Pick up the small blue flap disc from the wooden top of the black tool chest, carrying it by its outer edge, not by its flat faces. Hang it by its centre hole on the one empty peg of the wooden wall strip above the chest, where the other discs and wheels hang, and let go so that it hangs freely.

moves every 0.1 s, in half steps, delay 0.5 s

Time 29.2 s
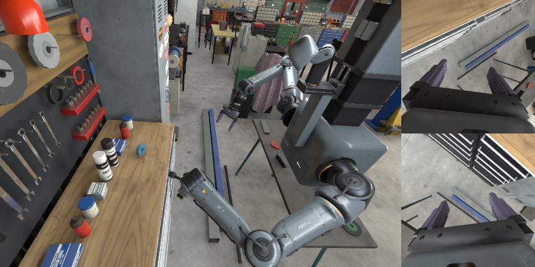C539 R553691507467592478426489566094e640592541 L498703391490587548559466574094e553645304

hold
B500499502
B498497507
B496495513
B495492520
B493489527
B492486534
B490484540
B489482545
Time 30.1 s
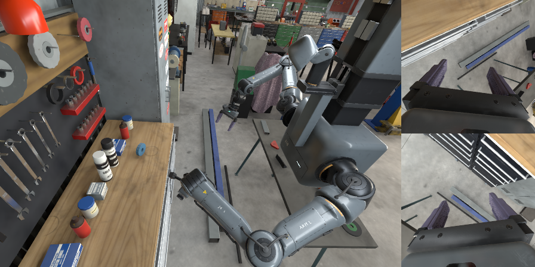C539 R551691507467592477425489565094e637592542 L499703390489587548557466575094e556645303

B487479550
B486477556
B485475561
B485473566
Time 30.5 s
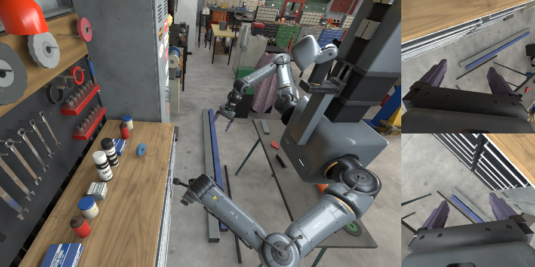C539 R544691504470592474419489557094e627592548 L504703382484587547550466580094e570645302

B484471570
B483469573
B482468576
B482467578
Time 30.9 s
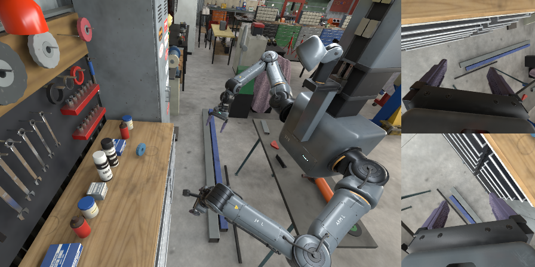C539 R534691497475592469410489543094e607592554 L514703371476587543535466587094e593645302

B481467580
B481466582
B481465583
B481465584
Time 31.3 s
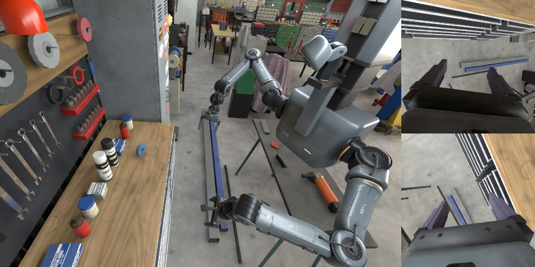C539 R521691486482592464403489521094e580592558 L530703358467587537515466593094e622645309

B481465584
B481466582
B481466581
B481467579
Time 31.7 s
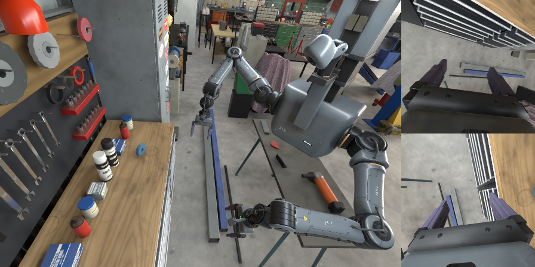C539 R511691471492592461401489497094e550592555 L552703349459587528491466594094e653645324

B482468577
B483470574
B483471571
B484472567
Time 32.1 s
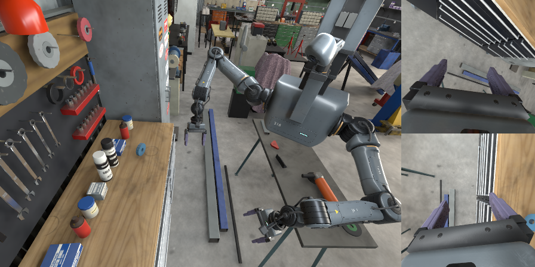C539 R505691453502592460405489472094e521592544 L574703345453587516468466589094e679645347

B485474563
B486476558
B487478553
B489481547
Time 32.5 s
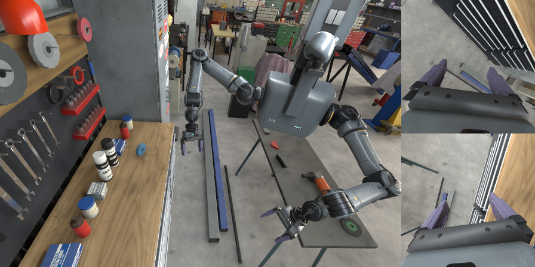C539 R503691436511592462414489451094e498592529 L596703347451587505449466579094e697645372

B490483542
B491486536
B492488529
B494491522
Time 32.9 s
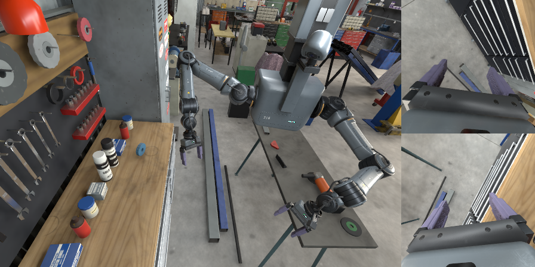C539 R504691422517592464424489436094e483592513 L611703352451587496435466568094e706645395

B496493516
B498496510
hold
hold
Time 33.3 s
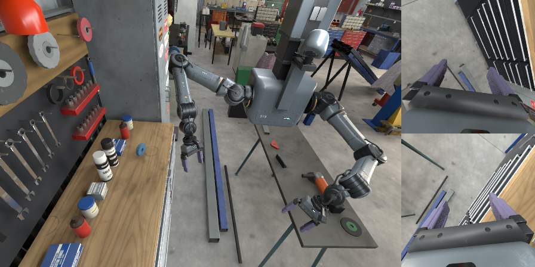C539 R506691414521592466432489428094e475592502 L621703356451587491428466561094e710645410

hold
hold
hold
R488510503502500504500
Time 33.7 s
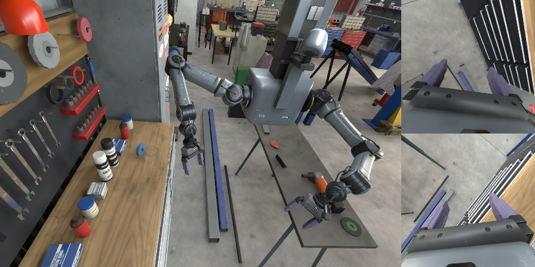C539 R507691412522592467434489425094e473592498 L623703358452587489426466558094e711645414

R464530510504502511500
R436556524509504522500
R407578542514502531500
R379592566520500540500e496500469
R357596595526498548500e496498462
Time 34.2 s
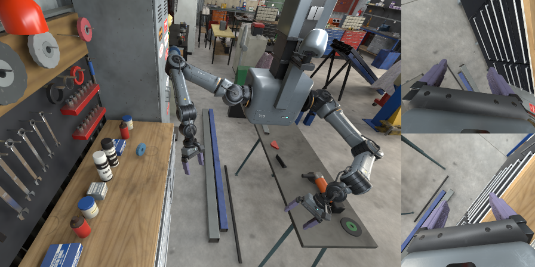C539 R506692412521592467434489425094e473592498 L623703358452587489426466558094e711645414

R344590622534494554500
R338572643540488556500
R342550656545484557500
R355526656547482554500
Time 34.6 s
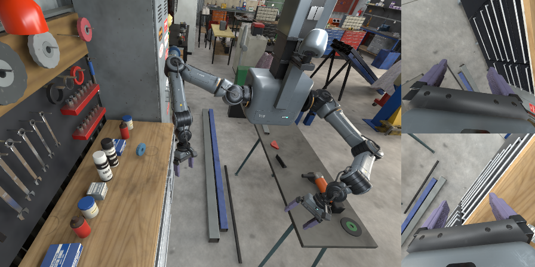C539 R487708421500597477436482425094e472592493 L623703358452587489426466558094e711645414

R375504644548480546500
R399488619540482536500
R426482590532486527500
R457486553519492517500
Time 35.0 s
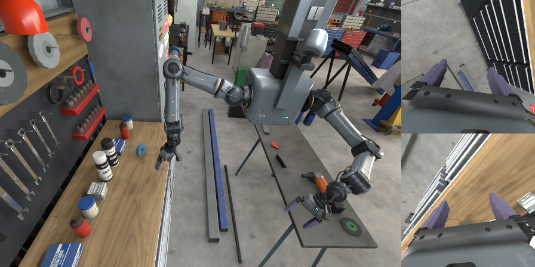C539 R452724451461592503451482415094e471594486 L623703358452587489426466558094e711645414

R484494521
R496498505503500502500
R499500502502500501500
hold
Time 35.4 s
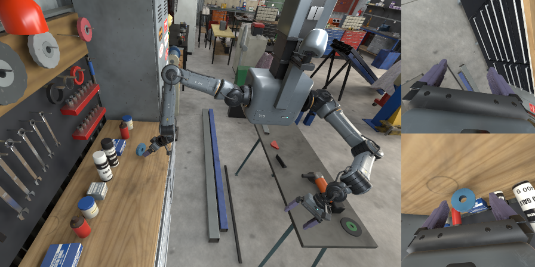C539 R429723477436574521466498406094e470597482 L623703358452587489426466558094e711645414

hold
R490514507
R475532516
R467542520
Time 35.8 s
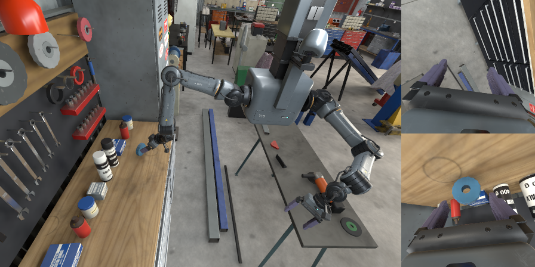C539 R427722480433571523468500405094e470598482 L623703358452587489426466558094e711645414

R463542515
R462538514
R466536512
R473530509
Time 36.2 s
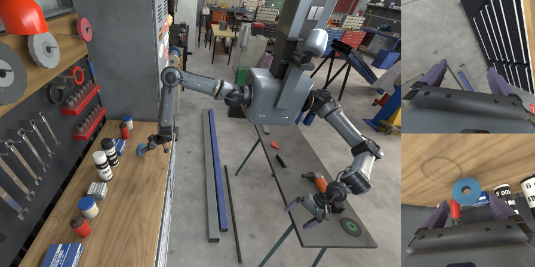C539 R424726482433571523467500405094e469601481 L623703358452587489426466558094e711645414

R478524509
R486514505
hold
hold
